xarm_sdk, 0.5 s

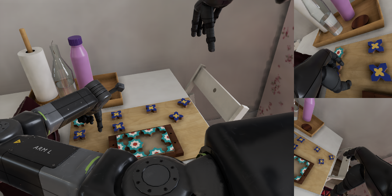R 437 22 409, 0 0 -100, 100 0 0, 96, tips 15 -12 123, 21 106 124, 4 106 125, -13 107 122, -28 104 102. L 560 382 62, -2 0 -100, -83 -56 1, 30, tips 15 -16 124, 15 -78 126, 7 -44 74, -10 -40 66, -22 -40 59. Base. Camera -105 247 621, 82 -9 -57, -15 -99 -6
right.set_servo_cartesian([436.8, 22.1, 408.8, -180.0, 0.2, 90.0])
right.set_gripper_position(850)
right.move_thumb(14.9, -12.1, 123.1)
right.move_index(21.1, 105.6, 124.2)
right.move_middle(4.0, 106.3, 125.3)
right.move_ring(-12.5, 106.7, 121.6)
right.move_little(-28.1, 104.4, 102.2)
left.set_servo_cartesian([560.2, 382.1, 61.9, 179.1, 0.3, -56.2])
left.set_gripper_position(267)
left.move_thumb(15.2, -15.5, 124.3)
left.move_index(14.9, -77.7, 125.5)
left.move_middle(6.5, -43.5, 74.1)
left.move_ring(-10.1, -40.3, 66.3)
left.move_little(-21.6, -39.6, 59.4)
base.move(0.0, 0.0, 0.0)

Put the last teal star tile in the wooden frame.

right.set_servo_cartesian([436.9, 22.1, 408.7, -180.0, 0.2, 90.0])
left.set_servo_cartesian([637.5, 449.2, 55.2, 179.9, 0.0, -36.1])
left.set_gripper_position(268)
left.move_thumb(15.0, -15.6, 124.3)
left.move_index(14.5, -77.9, 125.5)
left.move_middle(6.5, -43.5, 74.2)
left.move_little(-20.7, -38.6, 59.2)
